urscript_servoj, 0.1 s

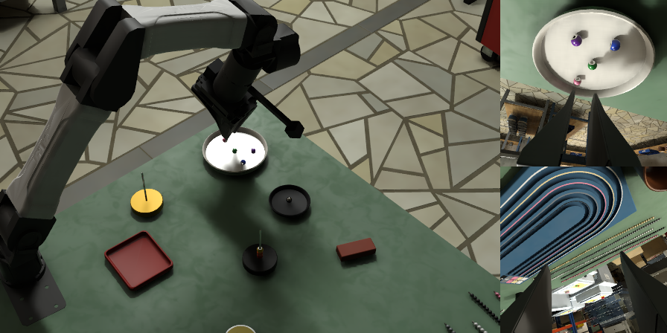R joints -8 -28 129 44 83 11, 316 -307 130, 59 3 -81, 22 95 20, 75. L joints -3 39 68 80 115 108, 478 356 48, -14 41 -90, -94 -33 0, 19. Camera 27 -423 898, 37 58 -72, 85 -53 0
servoj([-0.1363, -0.4872, 2.2444, 0.7598, 1.4564, 0.1961]) # right
rq_move(0) # right
servoj([-0.0555, 0.6886, 1.1811, 1.4042, 2.0011, 1.8838]) # left
rq_move(189) # left

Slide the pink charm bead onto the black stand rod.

servoj([-0.0619, 0.7316, 1.1461, 1.4195, 2.0465, 1.9059]) # left
